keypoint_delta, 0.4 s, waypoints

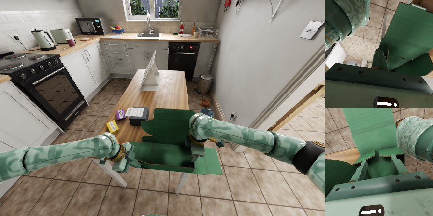R 145 515 239, 1 100 0, -10 0 -100, 67. L -118 557 193, 49 87 -5, 8 0 100, 0. Base. Camera 596, 0 68 73, 100 0 0

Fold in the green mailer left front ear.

R501507501499500503498499494 L528500539500500500500500500 B500500500
